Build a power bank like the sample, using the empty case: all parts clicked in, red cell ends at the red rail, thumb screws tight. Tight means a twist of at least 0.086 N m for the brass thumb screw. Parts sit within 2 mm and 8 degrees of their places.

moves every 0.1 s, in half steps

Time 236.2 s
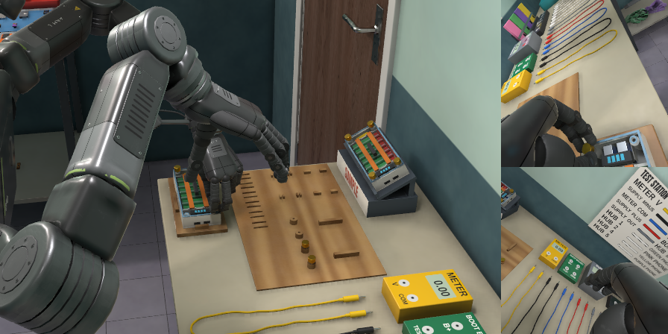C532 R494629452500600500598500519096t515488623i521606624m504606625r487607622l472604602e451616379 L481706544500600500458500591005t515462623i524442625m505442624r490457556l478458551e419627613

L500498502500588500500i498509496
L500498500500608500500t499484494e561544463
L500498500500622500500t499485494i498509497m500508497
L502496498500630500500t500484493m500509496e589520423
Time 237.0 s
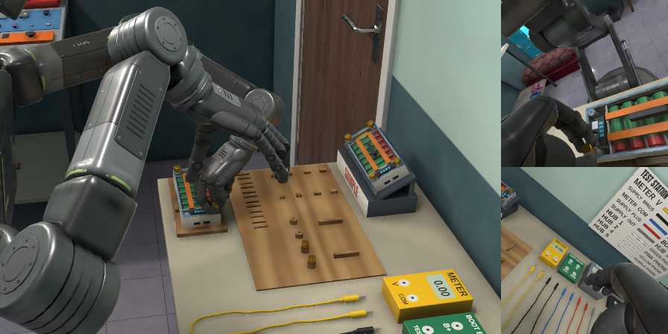C532 R494629452500600500598500519096t515488623i521606624m504606625r487607622l472604602e451616379 L482706544500600499590501544005t515463623i524443625m505442624r490457556l478458551e444638591

L498496498502634498500t500482493i498510496
L498496498502626498500e531480440
L498496500504586500500
L498496500504538500500
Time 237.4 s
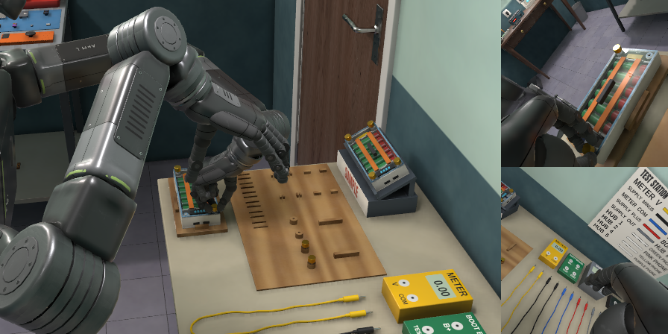C532 R494629452500600500598500519096t515488623i521606624m504606625r487607622l472604602e451616379 L482706543500600498596500472005t515462623i525443625m505442624r490457556l478458551e450636580

hold
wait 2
Lt500483494i497508497
L498496502
L498494502
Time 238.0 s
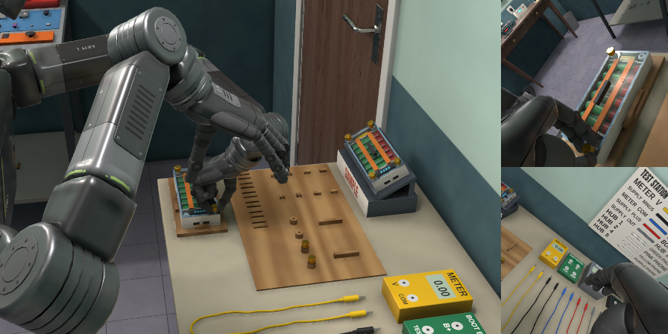C532 R494629452500600500598500519096t515488623i521606624m504606625r487607622l472604602e451616379 L482706543499600500593500464005t515462623i524443625m505442624r490457556l478458551e450636579

Lt500484494m500507497
Lt500485494
Lt500486495i499508497
Lt500487495m501507497
Lt500490497i499506498m500505498
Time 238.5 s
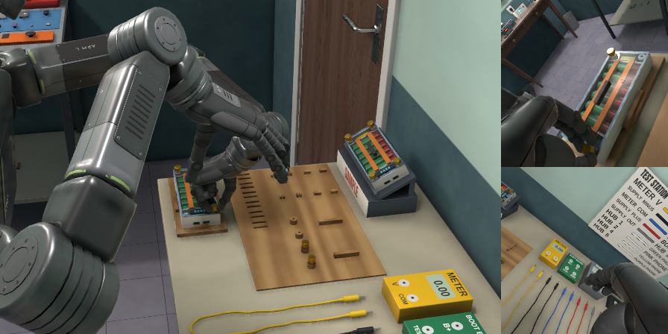C532 R494629452500600500598500519096t515488623i521606624m504606625r487607622l472604602e451616379 L482705543500600500593500464005t514463624i524443625m506442625r490457556l478458551e450635579

L498496500500494498500t500497499i499502499m500502499
L496496500500482498500t500501500i499499500m499500500
L496496502500442500500i499499500m500499500e490506520
L496496502498402500500t500501500i500498500m500498500
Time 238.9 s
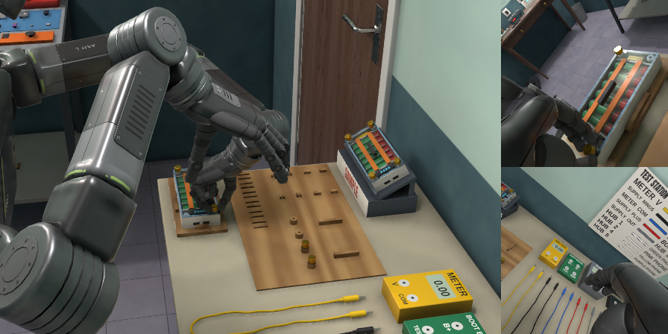C532 R494629452500600500598500519096t515488623i521606624m504606625r487607622l472604602e451616379 L482705543500600500596500472009t514465624i524441625m505441625r490457556l478458551e450636581

L498496504498376500500t500501500i500498500m500498500e465510562
L496498504498370500500t500503500i500497500m500497500
L496498504500370500500m500498500e441502583
L494498504498368500500r500500501
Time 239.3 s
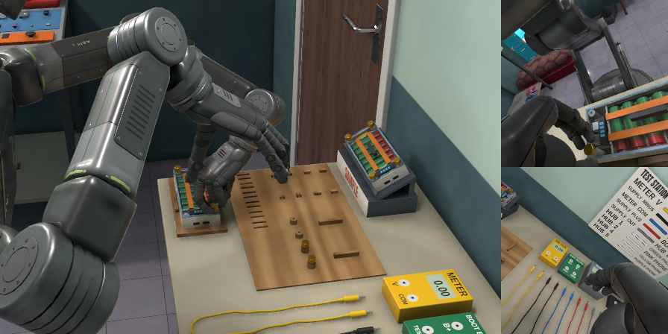C532 R494629452500600500598500519096t515488623i521606624m504606625r487607622l472604602e451616379 L482705544500600500587500550014t514467624i524438625m505438625r490457556l478458551e441638594

L496496504498368500500t501502500r500501502l500501501e419490587
L496498502498370500500m501499500r500502506l501502505
L496498500498374500500t501502500i500499500r500501504l500501504e419472565
L494498500498382498500l500501502
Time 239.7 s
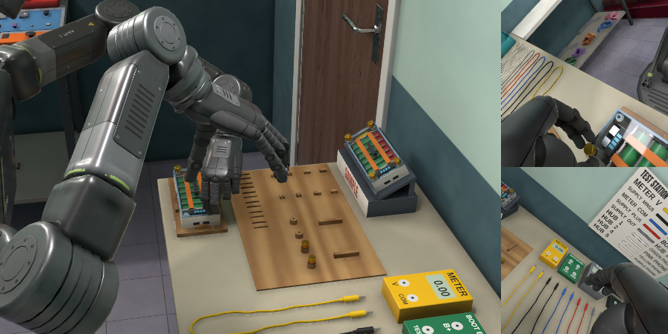C532 R493629452500600500598500519096t515488623i521606624m504606625r487607622l472604602e451616379 L481705544500600500517500599017t515469624i523437625m506437625r490459560l478460554e426635609

L494496500498402498500r500502503l501502503
L496496498498426498500r500502504e464454515
L496498498500440500500
L498498498500446500500r500500502l500499501
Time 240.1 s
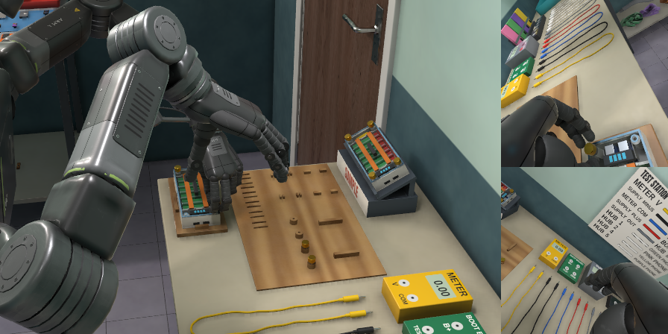C532 R493629452500600500598500519096t515488623i521606624m504606625r487607622l472604602e451615379 L481705544500600500452500588019t515470624i524436625m506436625r490461564l479462558e418626613

L496500498500448500500r500499501l500499501
L496498498500450500500r500499501
L496498498500454500500r500499501l500500501e504462484
L496498496500456500500e496510506
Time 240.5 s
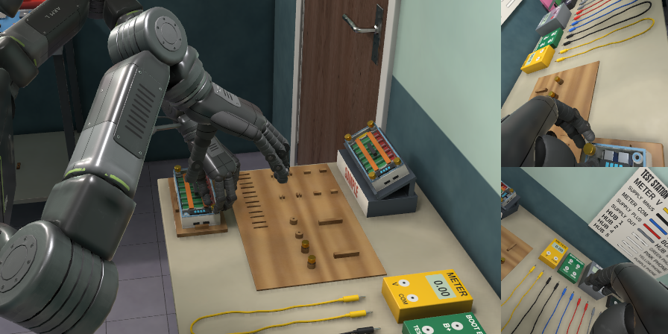C532 R494629452500600500598500519096t515488623i521606624m504606625r487607622l472604602e451616379 L481705544500600500426500568019t515470624i524436625m506436625r490460566l479461559e419615609

L498498498500456500500e492546520
L500496500500456500500e492554524
L500498502500454500500e494562520
L498496500500432500500e508574510
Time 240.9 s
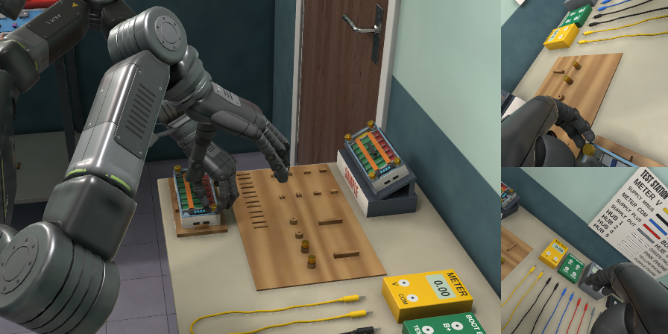C532 R494629452500600500598500519096t515488623i521606624m504606625r487607622l472604602e451616379 L481705543499600500410500543019t515470624i524436625m506436625r490460566l479461559e417624613

L498500498500404500500
L500496496500384498500
L500498496500374498500
L500498496502370500500e601510415
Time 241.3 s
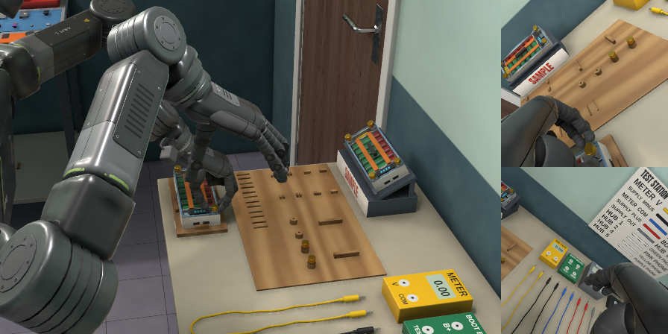C532 R493629452500600500598500519096t515488623i521606624m504606625r487607622l472604602e451616379 L481705543500600499404500474019t515470624i524436625m506436625r490460566l479461559e427634608

L500498496502368502500e599502403
L500498496502370502500e587500401
L498500498502368502500e573478399
L498500498502370504500e557450403
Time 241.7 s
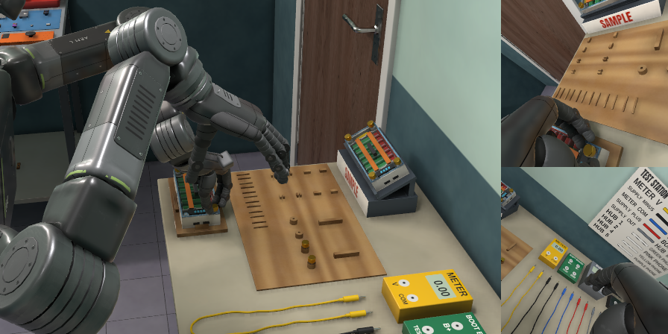C532 R494629452500600500598500519096t515488623i521606624m504606625r487607622l472604602e451616379 L481705543501600499459499409019t515470624i524436625m506436625r490460566l479461559e444634590

L500498500502370502500e543446411
L500498500500396502500e527468438
L500498500500446502500
hold
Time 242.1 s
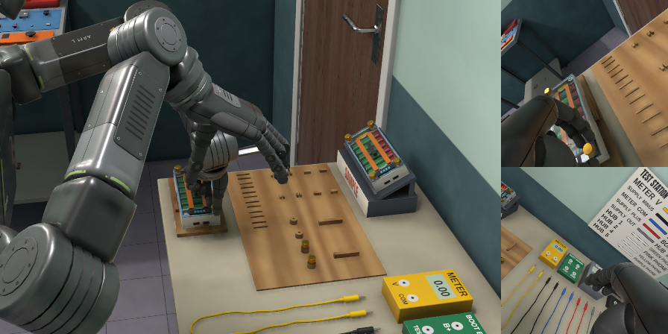C532 R494629452500600500598500519096t515488623i521606624m504606625r487607622l472604602e451616379 L482705543500600500524500403019t515470624i524436625m506436625r490460566l479461559e450627578

L496500502500498500500
hold
hold
Lt500498500i500503500m500503500
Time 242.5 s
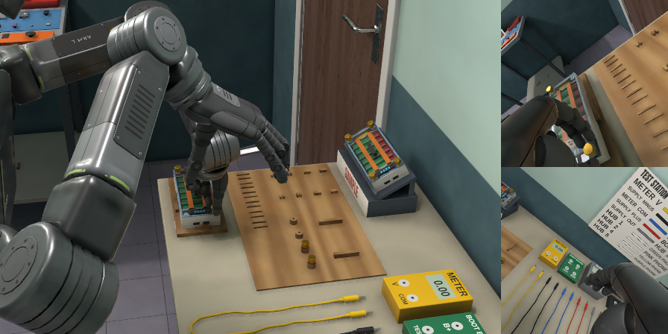C532 R493629452500600500598500519096t515488623i521606624m504606625r487607622l472604602e451616379 L481705543500600500525500403019t515470624i524436625m506436625r490460566l479461559e450627578

Lt500496500i500505500m500505500
Li500505500m500505500
Lt500497500i500504500
Li500501500m500501500
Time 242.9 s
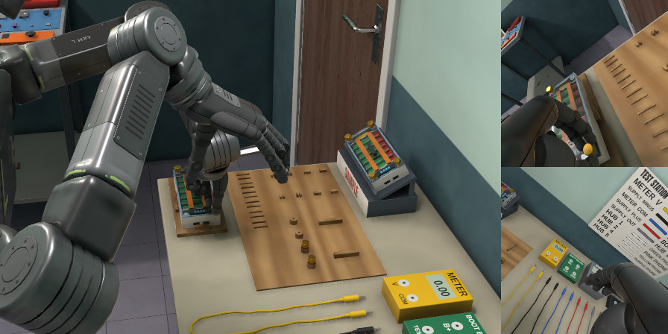C532 R494629452500600500598500519096t515488623i521606624m504606625r487607622l472604602e451616379 L481705543500600500525500403011t515466624i524440626m506441626r490460566l479461559e450627578

Lt501492498i499505498m500505498r500500499l500499499
Lt502480492i498511495m499511494r500500497l501499498
Lt503472487i497515493m499515492l501499497
L498498500500512500500t503475488i497514494m499513493r500500497
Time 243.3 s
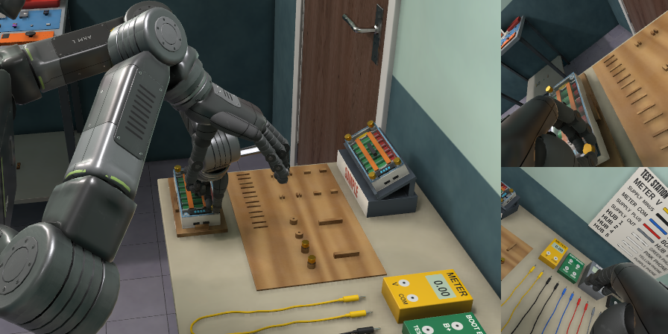C532 R494629452500600500598500519096t515488623i521606624m504606625r487607622l472604602e451616379 L481706543500600500524500403005t516462623i523442625m506443624r490460563l479460557e450627578

L498498502500554500500t503474488i497516494m500513494r500500497l500500498e492480508
L498498502500598500500r500500497l500500498
L496498502500624500500r500500497l500500498
L496498502500632500500t502477490i498514495m499512495r500500497l500499498e455470563
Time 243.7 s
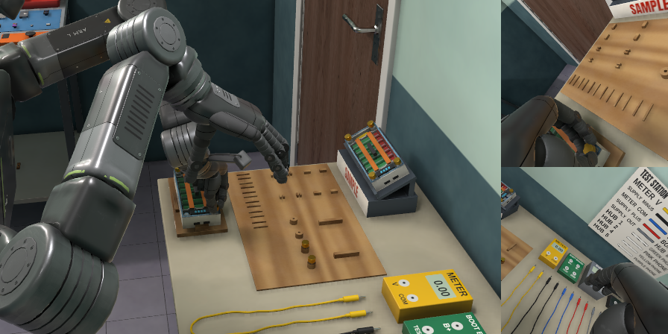C532 R493629452500600500598500519096t515488623i521606624m504606625r487607622l472604602e451616379 L481706543500600500461500408005t516462623i524442625m507443625r490460560l479460554e446623583

L496498502500634500500t501481492i498511495m499510495l500499498e441468577
L496498502500632500500t501484494i498509496m499508496r500499498l500499498
L496498502500632500500t500488495i498507497m500506497r500499498l500499498e414510605
L496498502498630500500t500489496i498507498m500505498
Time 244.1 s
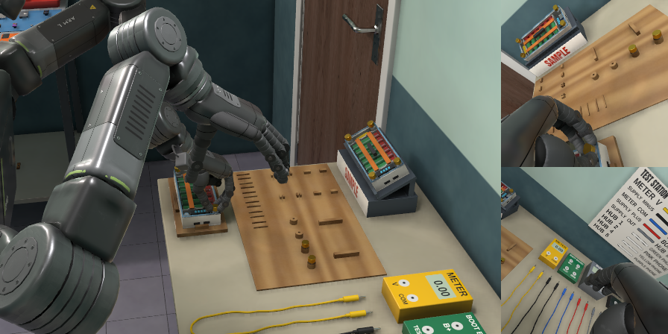C532 R494629452500600500598500519096t515488623i521606624m504606625r487607622l472604602e451616379 L481706543499600500404499472005t515463623i524442625m506443625r490459557l478459552e434619599

L496498502498624500500m500506497r499499499e413506577
L496498502498616500500t501484494i497510496m500508496
L498498502498592498500t501482493i497511496m500509496r500498499e462470515
L498498502498562498500
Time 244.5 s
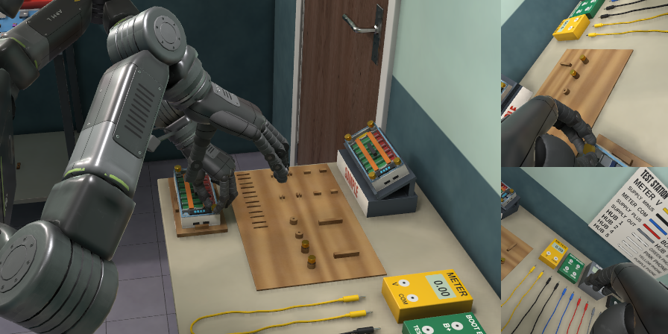C532 R493629452500600500598500519096t515488623i521606624m504606625r487607622l472604602e451616379 L481706543499600500407499537005t515463623i523442625m506443625r490458556l478458551e420618610

L498498500500542500500t501481492i498512495
L498500500500534500500
L498498500500534500500e510460474
L498498502500534500500e508476482
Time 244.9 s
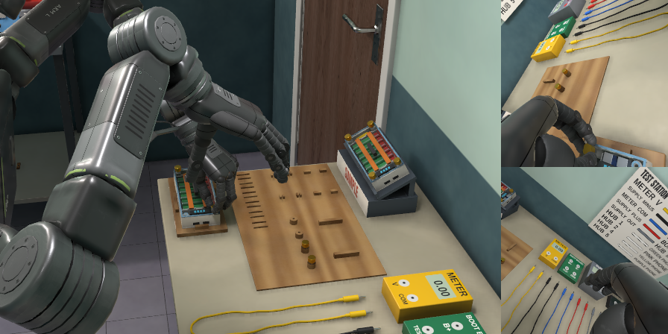C532 R494629452500600500598500519096t515488623i521606624m504606625r487607622l472604602e451616379 L481706544500600500422500562005t515462623i524442625m506443625r490457556l478458551e421611606

L500498502500534500500e502498498
L500498500500534500500t502482493i498511496
L500500500500544500500e483584546
Re504504502 L498498502500554500500e483610550
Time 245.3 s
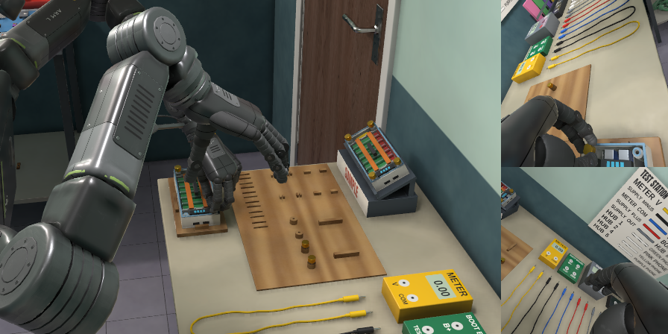C532 R493629452500600500598500519096t515488623i521606624m504606625r487607622l472604602e451616379 L481706544500600500437499577005t515463623i524443625m506443625r490457556l478458551e420617609

L498498502498562500500t501483494i497509497m500507497
L498498502500564500500t501486495i497508497
L500500500500578500500t501487495m500506497
L500500500500598500500t500488496i498508497e554544469
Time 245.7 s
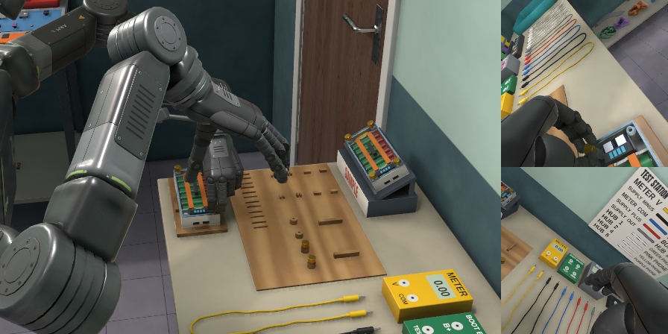C532 R493629452500600500598500519096t515488623i521606624m504606625r487607622l472604602e452616379 L481706544499600500484500599006t516463623i524442625m506443625r490457556l478458551e421632613

L500500500500618500500t500489496
L500498500500628498500t501486495i498509497e583524433
L500498500500632500500m500507497
L500498500500632500500t501484494i498510497e585508409
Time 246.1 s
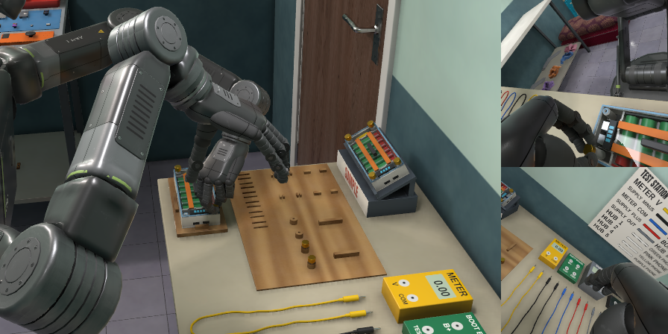C532 R494629452500600500598500519096t515488623i521606624m504606625r487607622l472604602e452616379 L482705544500600500554500584006t515463623i523442625m506443625r490457556l478458551e435638601

L500500498500634500500i498510496m500508496
L500500498502634498500e565494409
L500500498502632498500t501485494
L500498498502632498500m499507497e539480431
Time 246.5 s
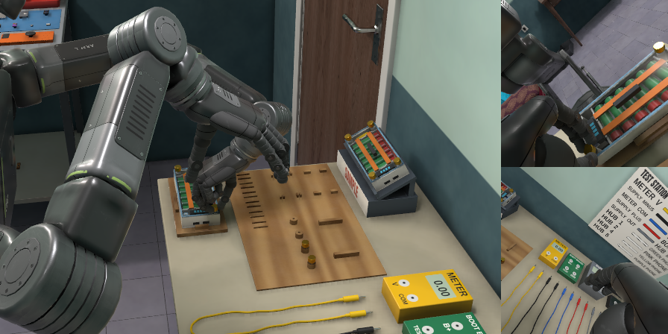C532 R494629452500600500598500519096t515488623i521606624m504606625r487607622l472604602e452616379 L482706543500600499600500499006t516463623i523442625m507443624r490457556l478458551e447638585

L500498500502606500500t501483494
L500498500502560500500t501482493i498511496m499508497
Lt501481492m500508496
Lt501482493
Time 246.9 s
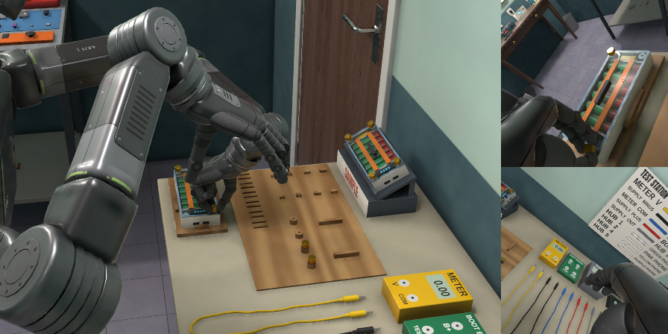C532 R494629452500600500598500519096t515488623i521606624m504606625r487607622l472604602e452616379 L482706543499600499593501463005t516463623i524442625m506443625r490457556l478458551e450636579

Lt500483493m500508496
Lt500484494
Li498510496m500507497
L500500502t500485494
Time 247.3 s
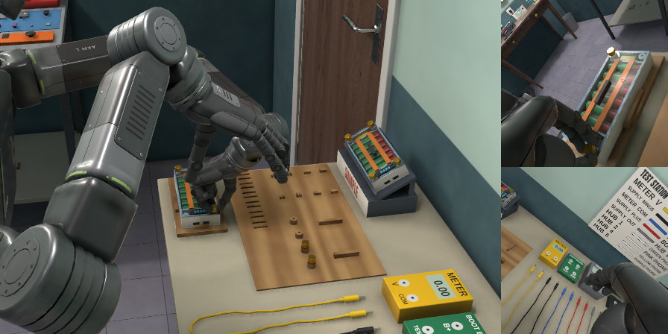C532 R493629452500600500598500519096t515488623i521606624m504606625r487607622l472604602e452616379 L482706543499600500593501463005t515463623i524442625m506443625r490457556l478458551e451636579

L500500502500500498500
Li498509497
hold
hold
L500500502500494500500t500492497i499505498m500504498
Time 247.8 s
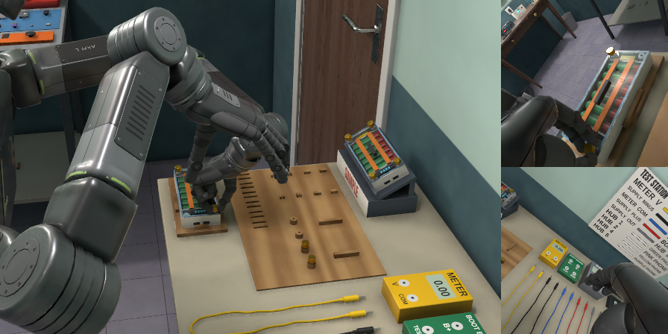C532 R493629452500600500598500519096t515488623i521606624m504606625r487607622l472604602e452616379 L482706543500600500593500463006t515463623i524442625m506443625r490457556l478458551e451636579

L500500502500482500500t500501500i500501500m500501500
L500498504500442500500i500499500m500499500e492508518
L500498504500400500500t500501500i500498500m500499500
L498498504500374500500t500502500i500498500m500498500e467512560
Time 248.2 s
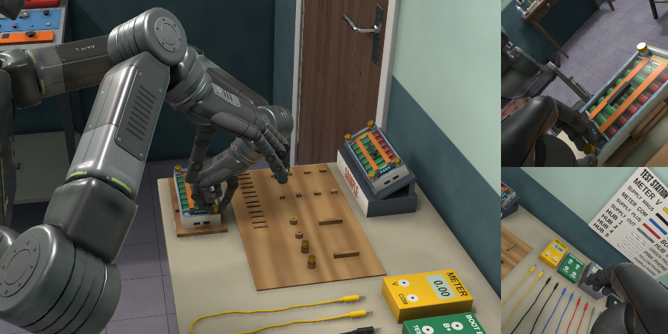C532 R494629452500600500598500519096t515488623i521606624m504606625r487607622l472604602e452616379 L482706543500600500600500507010t515465623i525440625m506440626r490457556l478458551e449638582

L496498504500368500500t500503500i500497500m500498500
L496498504500368500500m500498499e439498585
L496498502498368500500t500501500
L496496502498366498500e417490591
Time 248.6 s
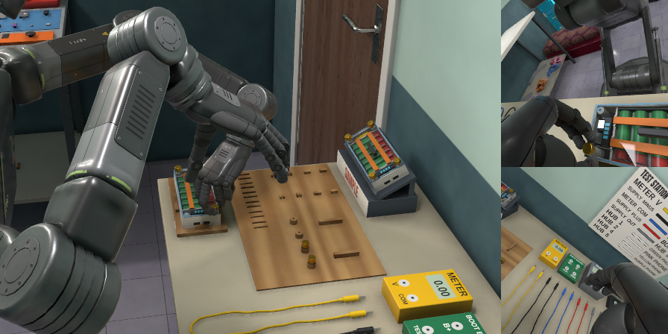C532 R493629452500600500598500519096t515488623i521606624m504606625r487607622l472604602e452616379 L482706544500600501558500581015t515467623i525438625m506438625r490457556l478458551e439638598

L494496502498368498500
L494496502498374500500m500501500e417474569
L494498500498380500500t500501501i499499500m500499501r500501502l500500502
L496496498498398498500l500500503
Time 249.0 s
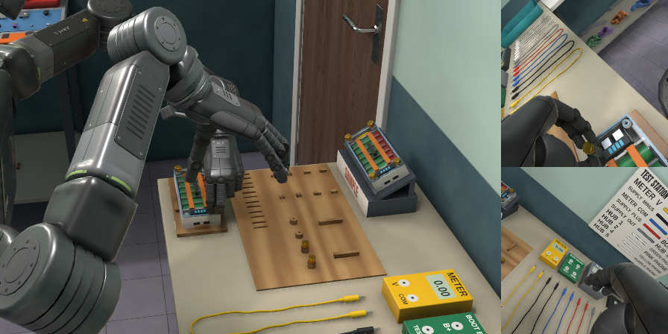C532 R493629452500600500598500519096t515488623i521606624m504606625r487607622l472604602e452616379 L482706544499600501489499599015t515468623i524438625m506437625r490457556l478458551e423634611

L496496496498420498500m500499500e462454517
L498496496498438498500r500500502
L498498498500444500500t500501500r500502503l500500502
L496500498500446500500r500503504l501502503
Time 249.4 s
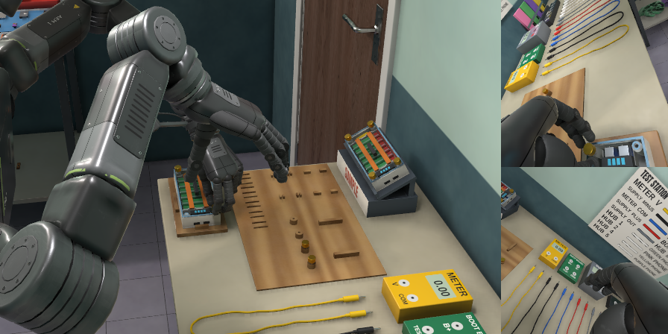C532 R493629452500600500598500519096t515488623i521606624m504606625r487607622l472604602e451616379 L481706544500600500444500583017t515469624i524437625m506436625r490458559l478458554e418625613

L496498498500448500500r500502504l501502503
L494496498500452500500t501501500r500500502l500501502e498476494
L496498498500452500500r500500502l500500502e492526514
L498498500500452500500r500500502e490554524
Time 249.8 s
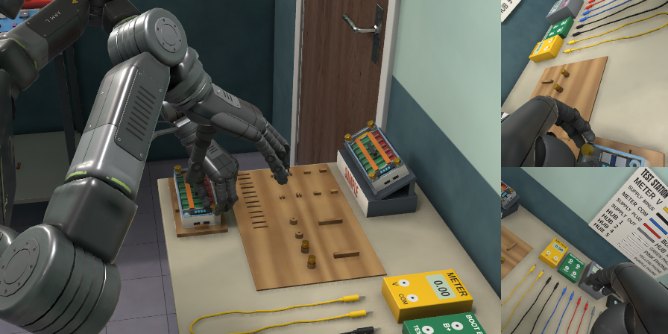C532 R494629452500600500598500519096t515488623i521606624m504606625r487607622l472604602e452616379 L481706543499600500421499561018t515470624i524437625m506436625r490460563l478460558e418620612

Re498496500 L500496500500450500500e494558520
L498500500500440500500r500499501l500501501e502570514
L500496498500414500500r500499501e522570498
L498500498500390500500
